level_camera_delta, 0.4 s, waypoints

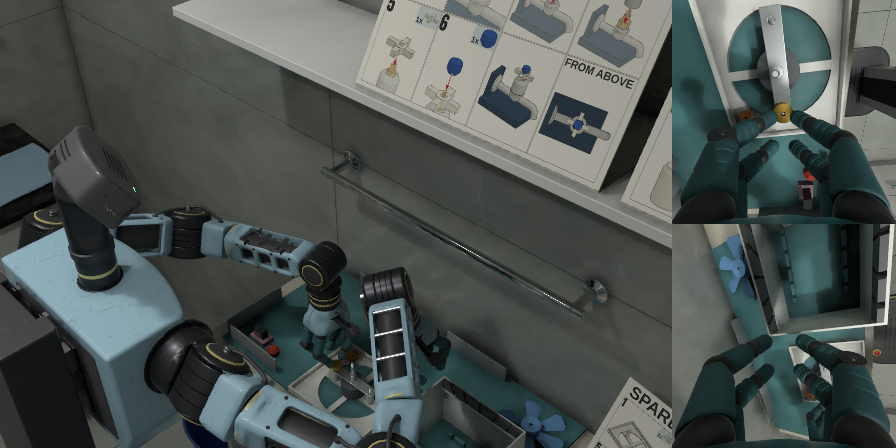R 102 1085 1029, 28 94 19, -82 34 -47, 23, tips 19 -19 131, 19 20 131, -19 19 131, -19 -19 131. L -69 1192 1169, 0 100 0, -79 0 -62, 12, tips 19 14 131, 19 -15 131, -19 -13 131, -19 13 131. Camera 1264, -3 60 80, 100 5 0

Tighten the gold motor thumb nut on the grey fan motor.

R500500500500500500499t500500501i500501500m500500500r500500500 L493500483500381500499t500500500i500500500m500500500r500500500
